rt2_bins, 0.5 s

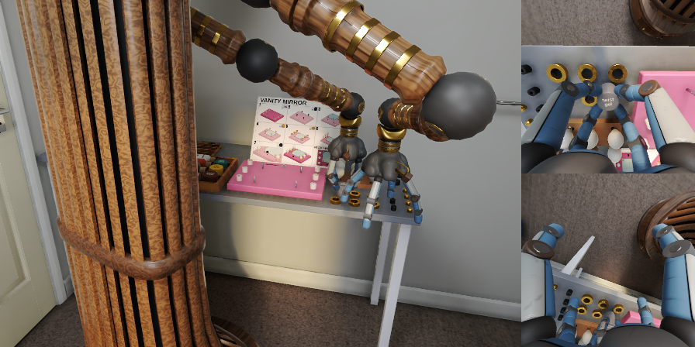R 410 -458 95, 0 0 -100, 0 100 0, 195, tips 0 -110 179, 109 0 179, 0 109 179, -109 0 179. L 583 -277 55, 0 0 -100, -91 41 0, 38, tips 0 29 179, 29 0 178, 1 -28 179, -29 0 179. Base. Camera -654 -730 653, 77 50 -40, 55 -84 2

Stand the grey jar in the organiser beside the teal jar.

0 128 128 128 128 128 128 0 128 128 128 128 128 128 128 128 128 128 128 128 126 158 189 128 128 128 225 128 127 128 126 128 127 127 129 127 129 128 127 128 128 128
